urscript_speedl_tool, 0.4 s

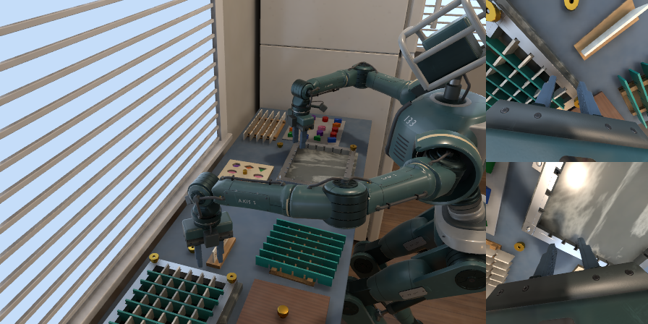R 200 718 1360, 0 100 0, 42 0 -91, 40. L -92 720 752, 0 100 0, 95 0 30, 40. Base. Camera 799, -1 51 86, 100 1 0

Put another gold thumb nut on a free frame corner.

speedl(in_tool([0.000, 0.000, 0.000, 0.00, 0.00, 0.00]), a=5) # right
rq_move(163) # right
speedl(in_tool([0.000, 0.000, 0.000, 0.00, 0.00, 0.00]), a=5) # left
rq_move(162) # left
set_base([0.146, -0.134, 0.000])
